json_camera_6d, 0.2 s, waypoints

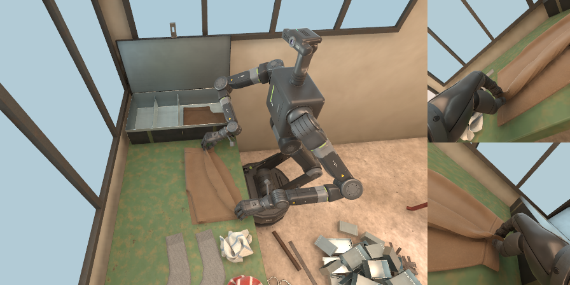R -47 36 1404, -37 63 68, -92 -15 -36, 0, tips 19 41 123, 21 57 127, 7 54 127, -12 47 122, -28 49 110. L 125 348 1145, -44 61 66, 89 19 41, 0, tips 19 -40 123, 21 -55 127, 7 -50 125, -12 -47 122, -28 -49 109. Base. Camera 1933, 0 -64 -77
{"right": {"position": [-0.047, 0.036, 1.404], "rotation": [0.123, 0.764, -0.633, -0.919, -0.152, -0.363], "gripper": 0.000, "thumb": [0.019, 0.041, 0.123], "index": [0.021, 0.057, 0.127], "middle": [0.007, 0.054, 0.127], "ring": [-0.012, 0.047, 0.122], "little": [-0.028, 0.049, 0.110]}, "left": {"position": [0.125, 0.348, 1.145], "rotation": [-0.126, -0.772, 0.624, 0.891, 0.188, 0.413], "gripper": 0.000, "thumb": [0.019, -0.040, 0.123], "index": [0.021, -0.055, 0.127], "middle": [0.007, -0.050, 0.125], "ring": [-0.012, -0.047, 0.122], "little": [-0.028, -0.049, 0.109]}, "base": [0.000, 0.000, 0.000]}

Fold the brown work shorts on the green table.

{"right": {"position": [-0.046, 0.035, 1.404], "rotation": [0.123, 0.764, -0.633, -0.919, -0.152, -0.363], "gripper": 0.000, "thumb": [0.017, 0.041, 0.120], "index": [0.021, 0.060, 0.125], "middle": [0.004, 0.062, 0.125], "ring": [-0.014, 0.068, 0.123], "little": [-0.030, 0.067, 0.111]}, "left": {"position": [0.126, 0.347, 1.144], "rotation": [-0.126, -0.771, 0.624, 0.891, 0.188, 0.413], "gripper": 0.000, "thumb": [0.016, -0.041, 0.120], "index": [0.021, -0.059, 0.125], "middle": [0.005, -0.061, 0.125], "ring": [-0.013, -0.064, 0.123], "little": [-0.030, -0.067, 0.111]}, "base": [0.000, 0.000, 0.000]}
